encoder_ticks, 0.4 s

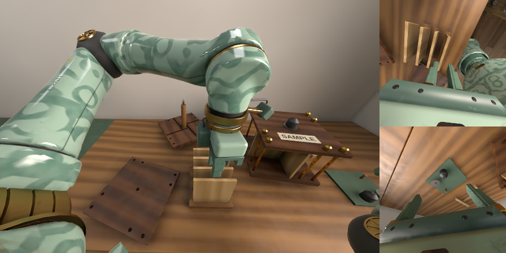R joints 87 -17 44 76 87 133 95, 697 -323 903, 34 -1 -94, 1 100 -1, 110. L joints 135 35 -93 124 -97 107 3, 398 109 965, -3 0 -100, -78 -63 2, 22. Torso joints 170. Base. Head 36 37. Camera 218 51 1216, 65 47 -60, 58 -81 0
3042,1856,2544,2909,3036,3561,3129,110,3579,2446,988,3462,949,3260,2087,22,170,0,0,2048,2453,2467

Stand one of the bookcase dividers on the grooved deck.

3042,1856,2544,2910,3036,3562,3129,110,3544,2438,963,3496,902,3219,2086,22,170,0,0,2048,2453,2467
